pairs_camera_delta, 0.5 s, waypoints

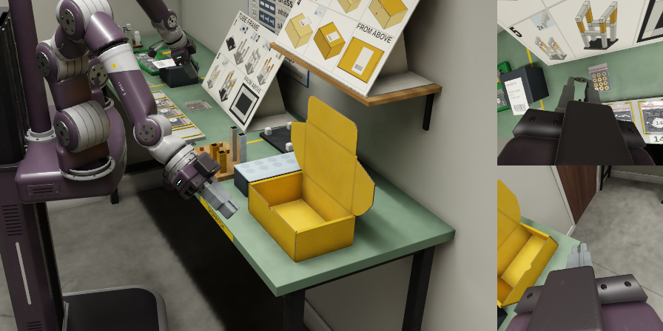R -38 89 1282, 70 71 -4, -48 43 -77, 4. L -185 -314 2116, 33 60 73, 4 76 -65, 23. Base. Camera 1658, 0 -88 -48

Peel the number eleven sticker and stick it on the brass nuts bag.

R: position x=+0 y=+0 z=+0 grip=+3 | L: position x=-39 y=+27 z=+45 rotation rx=-21.8 ry=-27.4 rz=-2.6 grip=-2 | base forward=+0 left=+0 turn_left=+0.0
